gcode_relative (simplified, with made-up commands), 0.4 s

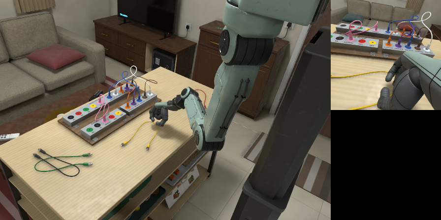R 508 -233 47, 8 41 -91, 95 -32 -6, 7, tips 22 37 128, 24 75 130, 8 52 90, -13 48 80. Base. Camera -118 680 931, 43 -69 -58, -81 -58 9

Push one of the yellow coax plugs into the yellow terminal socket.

G91 G1 X-10.0 Y13.4 Z2.7 A3.7 B-2.9 C15.4 S6.7
